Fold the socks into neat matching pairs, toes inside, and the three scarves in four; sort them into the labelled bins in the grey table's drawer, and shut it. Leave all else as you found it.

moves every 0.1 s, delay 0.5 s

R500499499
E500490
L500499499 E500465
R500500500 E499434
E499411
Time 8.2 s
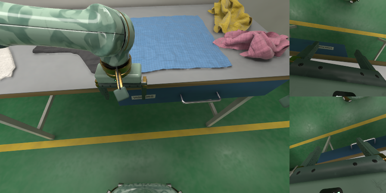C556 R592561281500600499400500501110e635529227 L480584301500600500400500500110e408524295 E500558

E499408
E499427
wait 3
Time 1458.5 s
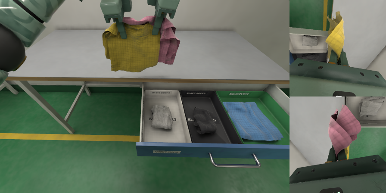C547 R505540358484595527512529405005e563504291 L478543360510596527506472596005e429523297 E500548

B500491500
B500492500
B500493499
B500494499
B500494500
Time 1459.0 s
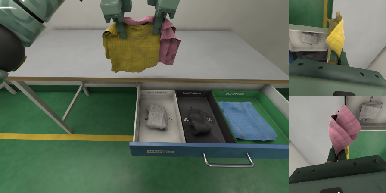C547 R505540358484595527512529405005e563504291 L478543360510596527506472596005e429523297 E500548

B500495500
B500496500
B500497500
B500498500
B500498500
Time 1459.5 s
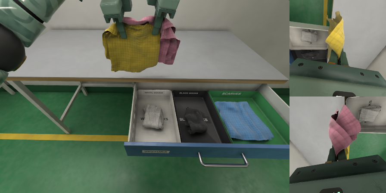C547 R505540358484595527512529405005e562504291 L478543360510596527506472596005e429523297 E500548

hold
hold
hold
B500498500
B500497500
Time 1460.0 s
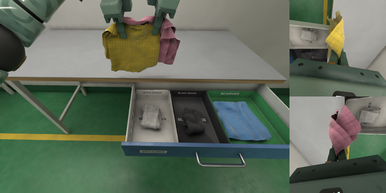C547 R505540358484595527512529405005e562504291 L478543360510596527506472596005e428523297 E500548

B500496500
B500495500
B500495500
B500494500
B500493500
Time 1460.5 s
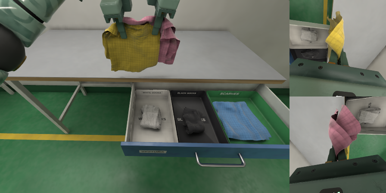C547 R505540358484595527512529405005e562504291 L478543360510596527506472596005e429523297 E500548

B500493500
B500492500
B500491500
B500491500
B500491500
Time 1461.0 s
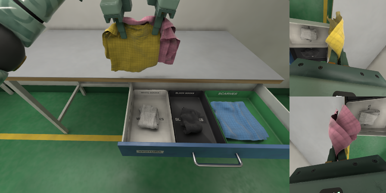C547 R505540358484595527512529405005e563504291 L478543360510596527506472596005e429523297 E500548

B499490500
B499490500
B500490499
B500489499
B500489500
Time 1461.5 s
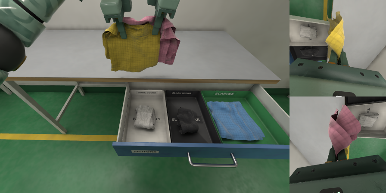C547 R505540358484595527512529405005e563504291 L478543360510596527506472596005e429523297 E500548

B500490500
B500490500
B500489500
B500490500
B500490500
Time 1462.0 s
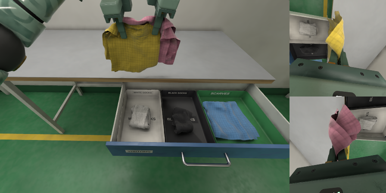C547 R505540358484595527512529405005e563504291 L478543360510596527506472596005e429523297 E500548

B500490500
B500491500
B500492500
B500492500
B500493500
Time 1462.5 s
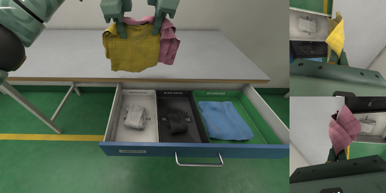C547 R505540358484595527512529405005e563504291 L478543360510596527506472596005e429523297 E500548

B500493500
B500494500
B500495500
B500495499
B500496500
